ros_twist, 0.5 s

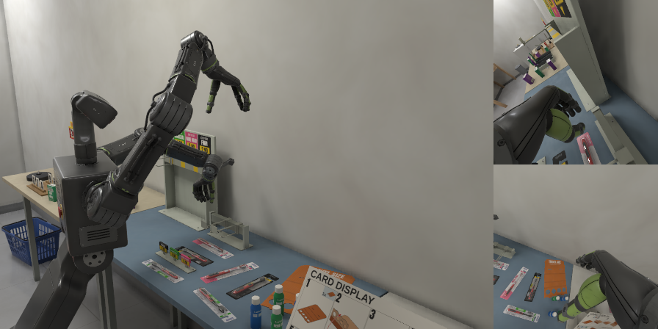R 441 -118 651, 0 0 -100, 100 0 0, 96, tips 15 -12 123, 21 106 124, 4 106 125, -13 107 122, -28 104 102. L 567 371 182, 15 5 -99, 20 -98 -2, 20, tips 15 -29 124, 21 -65 126, 4 -64 125, -13 -65 122, -28 -67 109. Base. Camera -167 -1473 863, 43 86 -26, 89 -45 -1

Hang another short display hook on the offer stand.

right_twist: {linear: {x: 0.000, y: -0.002, z: 0.000}, angular: {x: 0.00, y: 0.00, z: 0.00}}
right_gripper: {position: 0.096}
right_thumb: {thumb_x: 0.000, thumb_y: 0.000, thumb_z: 0.000}
right_index: {index_x: 0.000, index_y: 0.000, index_z: 0.000}
right_middle: {middle_x: 0.000, middle_y: 0.000, middle_z: 0.000}
right_ring: {ring_x: 0.000, ring_y: 0.000, ring_z: 0.000}
right_little: {little_x: 0.000, little_y: 0.000, little_z: 0.000}
left_twist: {linear: {x: 0.039, y: -0.143, z: -0.081}, angular: {x: 0.01, y: -0.14, z: 0.02}}
left_gripper: {position: 0.020}
left_thumb: {thumb_x: 0.000, thumb_y: 0.000, thumb_z: 0.000}
left_index: {index_x: 0.000, index_y: 0.000, index_z: 0.000}
left_middle: {middle_x: 0.000, middle_y: 0.000, middle_z: 0.000}
left_ring: {ring_x: 0.000, ring_y: 0.000, ring_z: 0.000}
left_little: {little_x: 0.000, little_y: 0.000, little_z: 0.000}
cmd_vel: {linear: {x: 0.000, y: 0.000}, angular: {z: 0.000}}
